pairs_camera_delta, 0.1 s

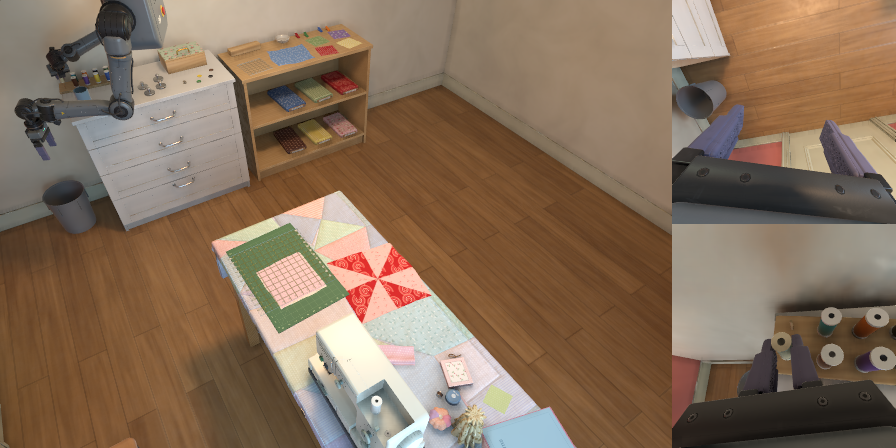R -1510 -812 2480, -45 10 89, 78 -45 44, 21. L -1272 -326 2010, 0 70 71, 16 71 -69, 94. Base. Camera 1395, 0 -70 -71

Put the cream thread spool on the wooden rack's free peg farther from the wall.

R: position x=+0 y=+4 z=+4 grip=-8 | L: position x=+0 y=+0 z=+0 | base forward=+0 left=+0 turn_left=+0.0
